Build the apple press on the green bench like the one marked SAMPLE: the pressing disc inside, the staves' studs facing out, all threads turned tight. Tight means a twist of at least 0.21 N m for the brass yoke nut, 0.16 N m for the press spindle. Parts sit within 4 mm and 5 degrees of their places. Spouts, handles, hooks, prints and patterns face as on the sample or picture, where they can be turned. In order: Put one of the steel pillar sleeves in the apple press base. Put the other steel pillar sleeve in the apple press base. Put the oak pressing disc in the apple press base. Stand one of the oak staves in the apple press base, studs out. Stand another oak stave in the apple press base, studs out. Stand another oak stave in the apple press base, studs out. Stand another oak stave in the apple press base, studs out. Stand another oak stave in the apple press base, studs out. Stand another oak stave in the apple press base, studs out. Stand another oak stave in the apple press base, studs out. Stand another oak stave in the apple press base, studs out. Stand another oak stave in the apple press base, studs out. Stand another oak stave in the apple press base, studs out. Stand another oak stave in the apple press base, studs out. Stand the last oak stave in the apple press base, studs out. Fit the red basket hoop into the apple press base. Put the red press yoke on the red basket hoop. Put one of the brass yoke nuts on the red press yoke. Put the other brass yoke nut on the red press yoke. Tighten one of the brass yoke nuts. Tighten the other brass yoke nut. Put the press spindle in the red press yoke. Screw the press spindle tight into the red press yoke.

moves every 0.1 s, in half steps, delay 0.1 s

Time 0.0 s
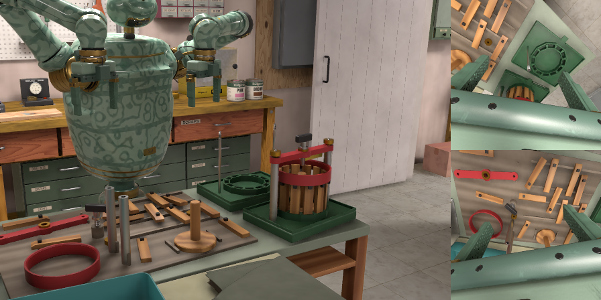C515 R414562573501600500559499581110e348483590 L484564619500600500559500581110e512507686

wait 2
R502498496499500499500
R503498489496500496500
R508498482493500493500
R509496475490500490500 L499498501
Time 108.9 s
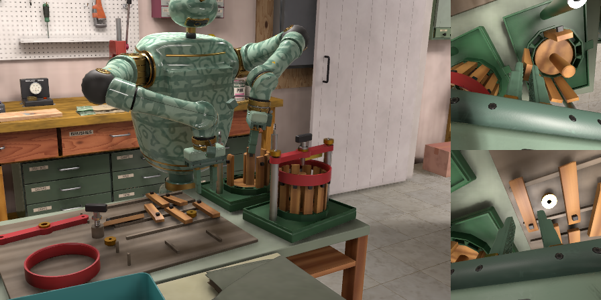C515 R487624585501600501414502449036e419546576 L520601612488599499494501600011e559518671

R501504501
L499500501
hold
hold
hold
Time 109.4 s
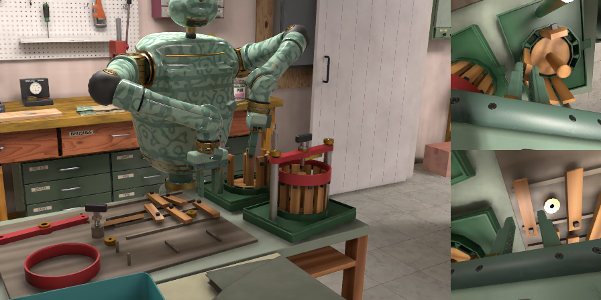C515 R488625585500600500416500446036e420547576 L520602613488599499494501600011e559518671

R500506500501500501500
R502514496 L500502503499500501500
R503524494503502503500 L500504503
R504530493504502502500 L500506503499500501500
R503536494 L500508503
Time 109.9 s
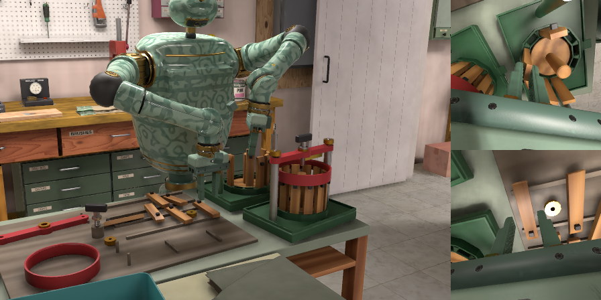C515 R488629584499600501415499447036e422549576 L520602613487599498494501600011e560518672

R502538496 L500510503
R500534500500500500500 L500514503
R500524500 L499518501
R499514501 L499520501
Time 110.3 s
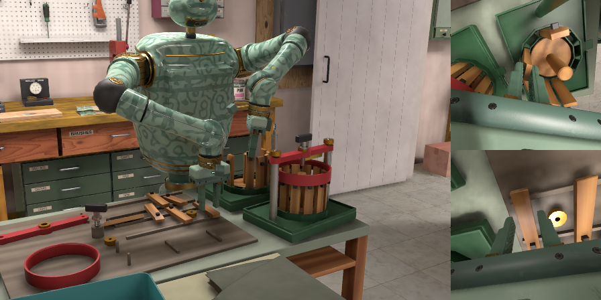C515 R489636584498600503415500447036e423553577 L520605614487599498494501600011e560520671

R499506501500500500464 L500520500
L500516500
L499508501
L499504501
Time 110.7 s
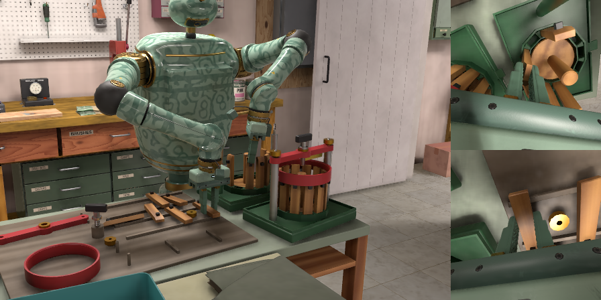C515 R489637584498600503415500447024e423554577 L520609614487599498495501600011e560522670

hold
hold
R500500500 L500502500500500500513
hold
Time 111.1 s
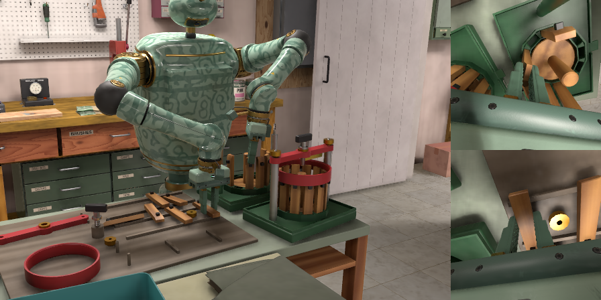C515 R489637584498600503415500447024e423554577 L520609614487599498494502600012e560522670

hold
hold
R500498500 L500498500
R500488500500502500500 L500488500
R497472500501506499500 L499472499499500501500
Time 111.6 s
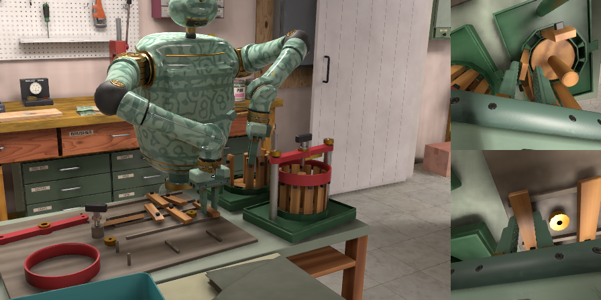C515 R489637584498600503415500447024e423553577 L520608614487599498495502600024e560521670

R490448498507520493500e468474498 L492448497496504504500
R483430497513534488500 L480430491491510505500
R472414494523554484500 L462420475481522509500
R463406491533570482500 L442420462471532516508
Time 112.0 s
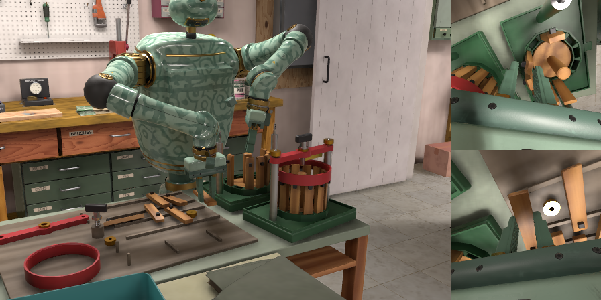C515 R485623583508599511406511469024e412548577 L516596611483598492502509600024e561516673

R458402488541578483500 L421426448460544519500
R457402486549580484500 L407432440449550518500
R457400486554580490500 L400436435442552517500
R457402486558576494500 L401438437439550514500e493528484
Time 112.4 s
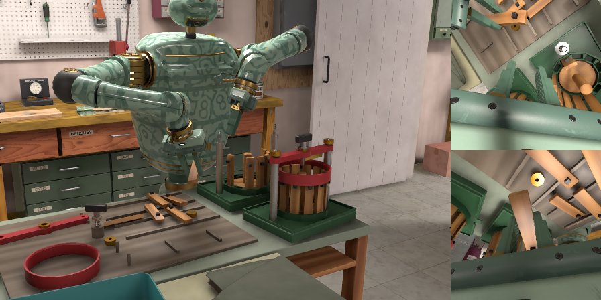C515 R477603580530590532407521529024e391546582 L498581599465588469531542585032e562520672

R461410488557568496500 L411442441442544511500
R466424491551554499500 L422450450447536509500
R475442494540538501500 L443462463459526506500
R485462495527524502500 L462476478473516504500
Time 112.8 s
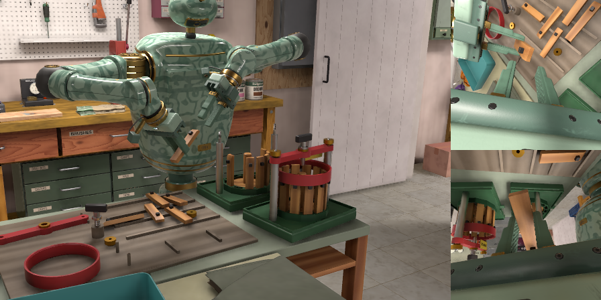C515 R469587578547576546427504568024e380545588 L482571589449572452547570554032e559525668

R494482497513512502500 L485488490487506501500
L494496497
hold
hold
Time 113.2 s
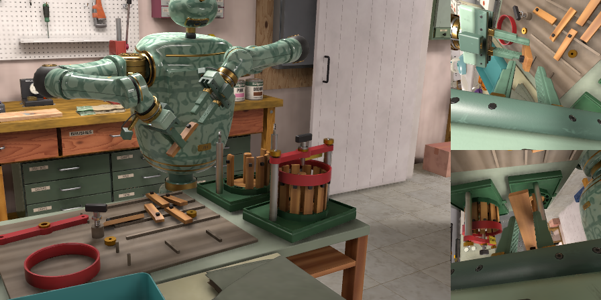C515 R469585577549573547430500572024e380544588 L480569587448569449549573548032e558526668

hold
hold
L499502499499500501491
L494508497496502501500
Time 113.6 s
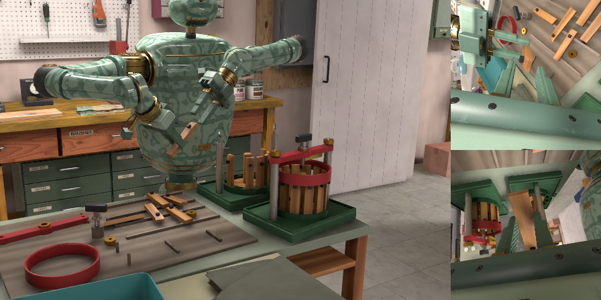C515 R469585577549573547430500572024e380544588 L480570587448568449548573548032e558526668

L490514493494502503500
R499498501 L488520490496500504500
L486520488496500504500
L485518490
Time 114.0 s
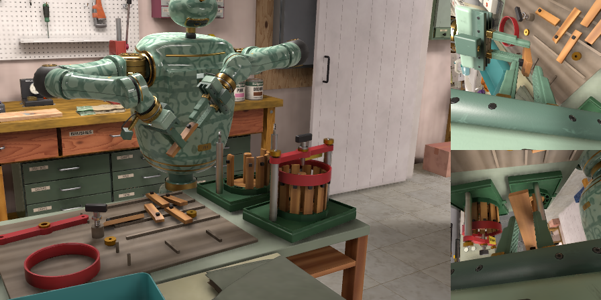C515 R469585577549573547430500572024e380544588 L477573585446565447547576545023e557530666

L487514493
L493508496500500500477
R503498503501500499500
R503496503
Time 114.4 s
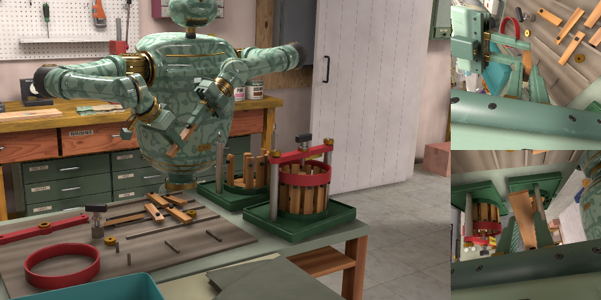C515 R468585577548574547430500572024e380544588 L476575584445565447547576545011e556532665

L497502500
R501496504501500499518
hold
hold
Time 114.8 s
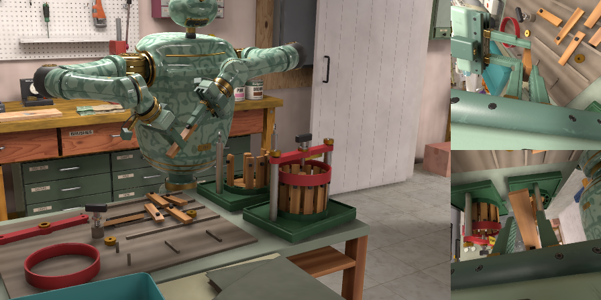C515 R469585577549573548430499572042e380544588 L476575584445565447547576545011e556532665

R500498500
R499498499 L503498503
R493492496 L514498506506498497500
R487486493497498500500 L529498511513496493500
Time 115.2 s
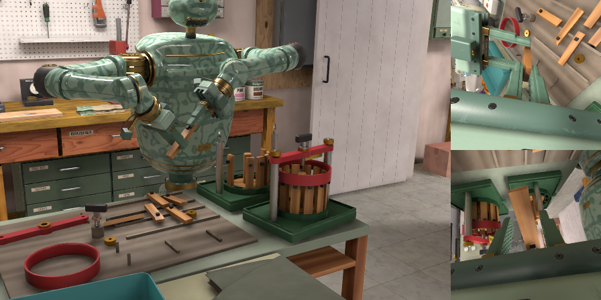C515 R468584577549573548430499572042e379544588 L477575584446566448547575546011e556531665

R476492489486490500500 L555494520523492486500
R466508493475478499496 L576494530530490480500
R460536502462462500500 L592500545540486473500
R460562507450450503500 L598510556546484470500
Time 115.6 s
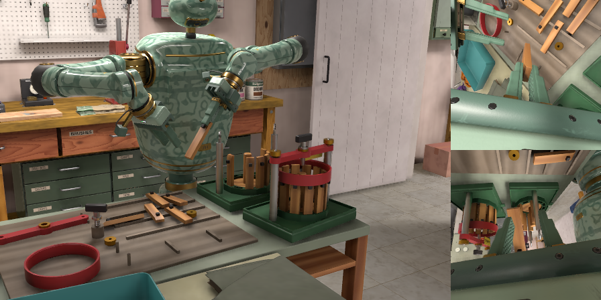C515 R461588576540582540418514555038e377544590 L494575591462585462552553567011e559524668

R463584510443438507500 L589528567548482466500
R466596510445432511500 L573546577546480464500
R470600509449426516500 L553566582543480464500e472464496
R473600509453426517500e517508489 L540578580538482467500e469476491
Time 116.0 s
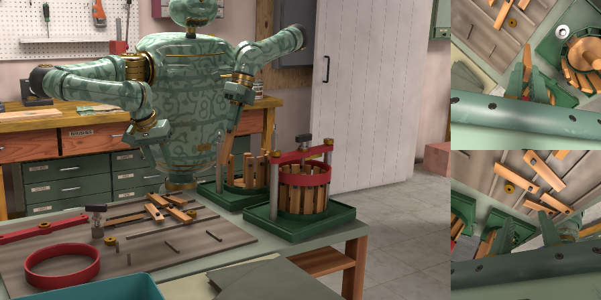C515 R455606577521595522402519509038e376546591 L507584605484598485550521584011e557515670

R479590507460432519500e522506485 L528582564529486472500
R482574504468442519500 L519574546520490481500
R484556504477456516500 L509558527512494489500
R491534503486472511500 L503538511
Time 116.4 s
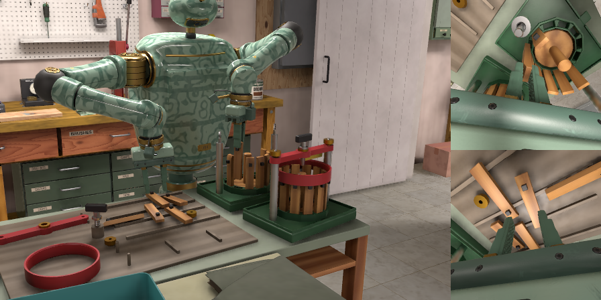C515 R451622578503600503407504464038e381548588 L511599614500600500545500589011e552516667

R494516503493486507500 L498518504
hold
hold
hold
R498504504 L501500501
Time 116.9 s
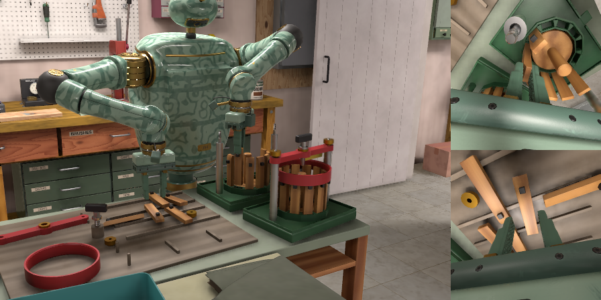C515 R450625578500600500409500459038e382548587 L511602615500600500545500589011e552517667

R495510510499502499500 L500502503499500501500
R493522515 L501506504
R491530520 L501506504
R490538518 L500508503
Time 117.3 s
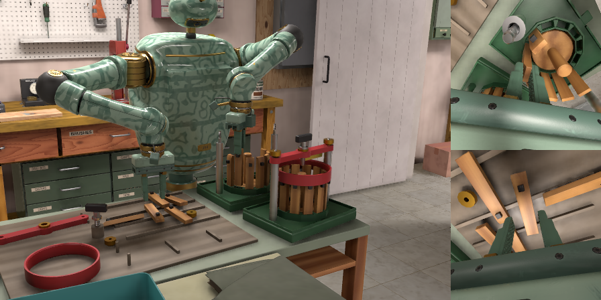C515 R449628580500600500409500459038e381550588 L511602615499600499545501589011e553518667

R493538513499500499500 L500512500
R497534508 L500516500
R498528504 L501518501
R499516501 L501518501
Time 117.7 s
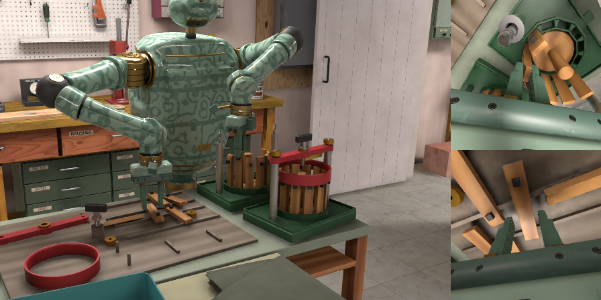C515 R448636583501600499409500459038e382552588 L511605615499600499545501589011e553520666

R500508500500500500462 L499520501
L499516501
L500510500
L501504501499500501500
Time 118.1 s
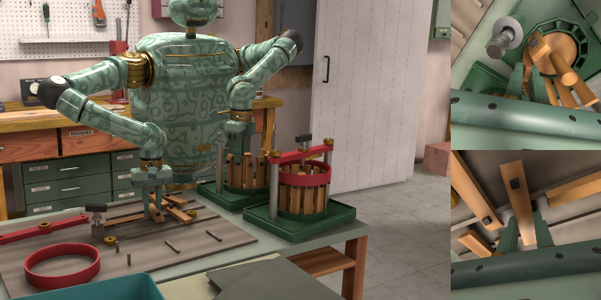C515 R448638583501600499409500460024e382552587 L511609615499600499545501589011e553522666

hold
R500500500 L500502500
hold
hold
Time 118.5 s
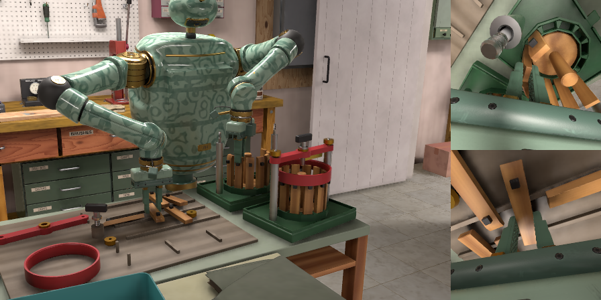C515 R448638583501600499409500460024e382552587 L511609615499600499545501589011e553522666

hold
L500502500500500500513
hold
hold
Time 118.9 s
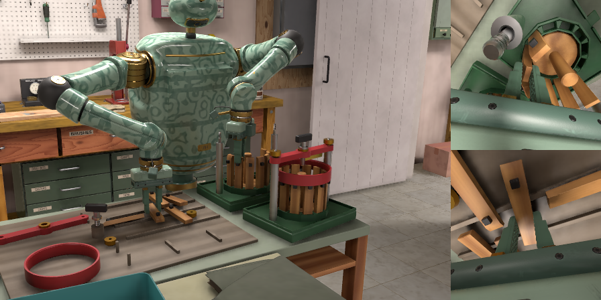C515 R448638583501600499409500460024e382552587 L511609615499600499545501589024e553522666

hold
R500498500 L501500501
R500486500501498499500 L501490501
R503470500503494497500 L500476500499502501500
R506450500504478493500 L497454500493504504500
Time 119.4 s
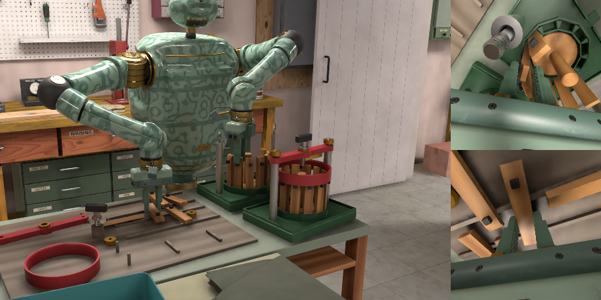C515 R448636582501600500409501459024e381551588 L512608615499600499545501589024e554521666

R513434499507460487500 L496434498488506508500
R520422498512438481500 L490420493481508515500
R524418496515420472500 L482416484475512521500
R526416495512410464500 L467422471470514523500
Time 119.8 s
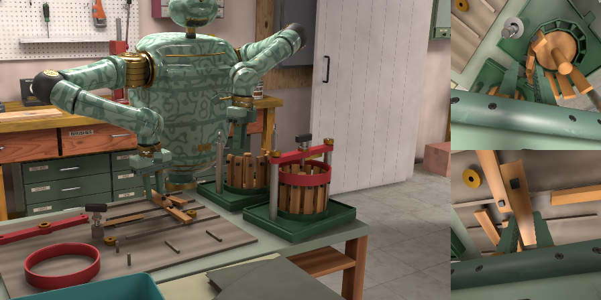C515 R451622582511599508429513431024e376547591 L510594614491599489549515586024e560514673

R527416494510408458500 L453432459468514525508
R530416494504406452500 L436444447465514525500
R531420492500410448500 L428454439464516523500
R537420490494410445500 L424456434461516523500
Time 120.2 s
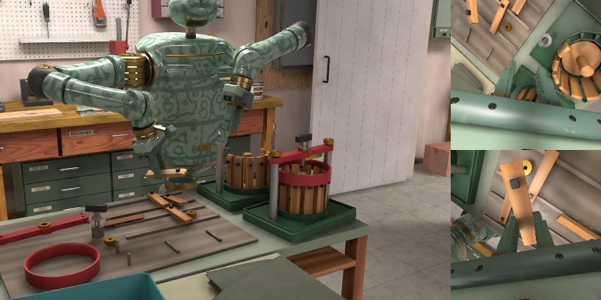C515 R458602581532590529502530405024e374545592 L497580603470589466553545572032e562517674

R540424487492416442500e517490486 L425456436463514522500
R541432486489426442500e523490484 L431458442465510522500
R539444485489438447500e523490484 L439464450470508518500
R527462491490458463500e519498488 L456476465477506511500
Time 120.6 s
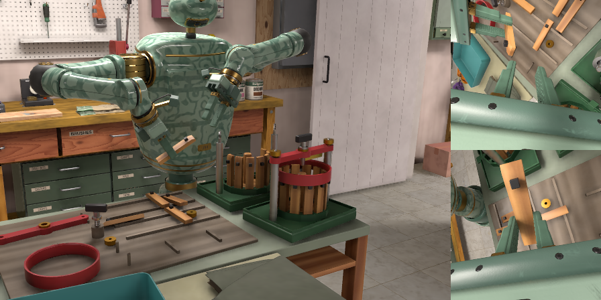C515 R465589578545578543555513418024e378543589 L485572592456575451551566556032e559522669

R518474496492474474500e510500493 L471484478484504507500
R508488500496486487500 L486492491491502505500
R503496500499496496500
hold
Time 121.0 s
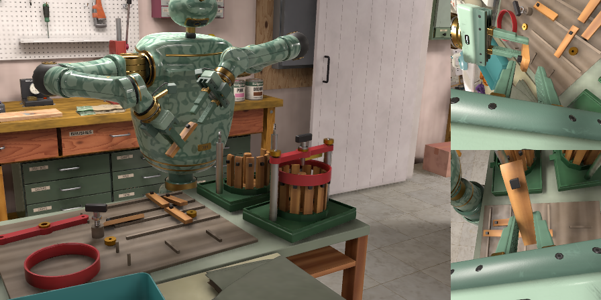C515 R468585577549573548570500428024e379543588 L479569588451568445549573547032e558524668

hold
hold
hold
hold
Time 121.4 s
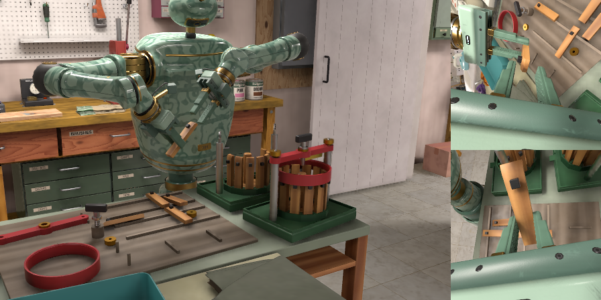C515 R468585577549573547569500428024e379543588 L479569588451568445549573547032e558524668

hold
hold
hold
L497502497500500500491
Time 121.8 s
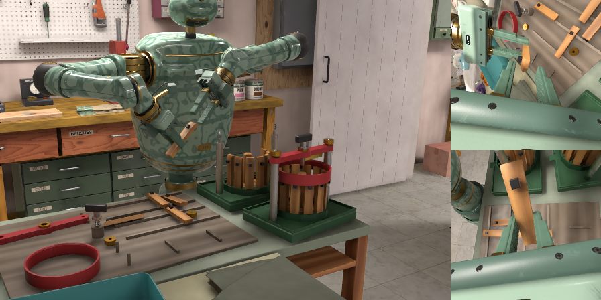C515 R468585577549573547569500428024e379543588 L479569588451568445549573547032e558524668

L493506493
L489514488499502501500
L486518485
L485520484
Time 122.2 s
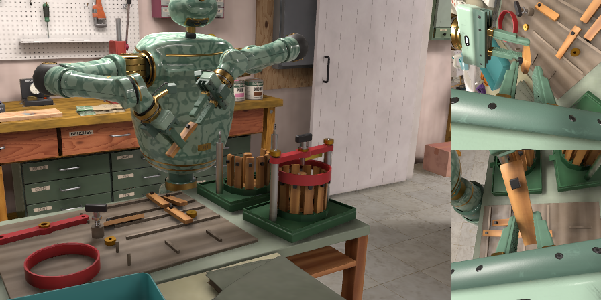C515 R468585577549573547569500428024e379543588 L478571586450567445549574547023e556527666

L483518485
L486512491
L492506497499500501477
L496504498
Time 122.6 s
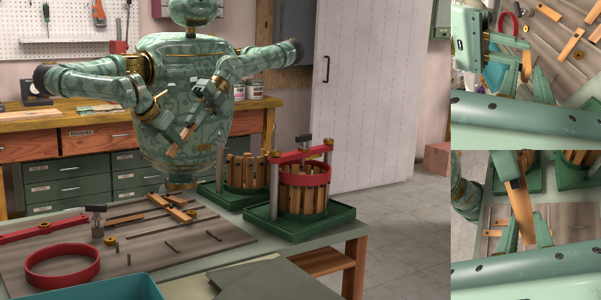C515 R468585577549573547569500428024e379543589 L475574583450567445548574546018e554529664

L497504500500500500500
hold
R501496504501500499518
hold
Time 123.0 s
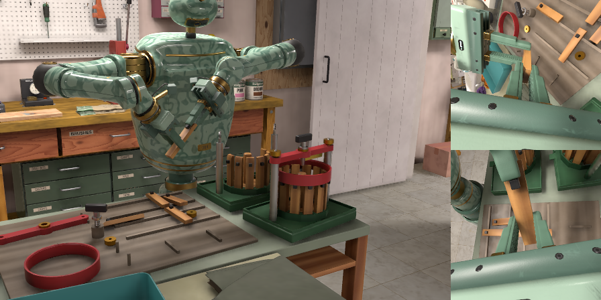C515 R468585577549573547569500428025e379543588 L475575583450567445548574546011e554529664

hold
hold
R500498500 L501498504
R494492497 L501498516500502494500
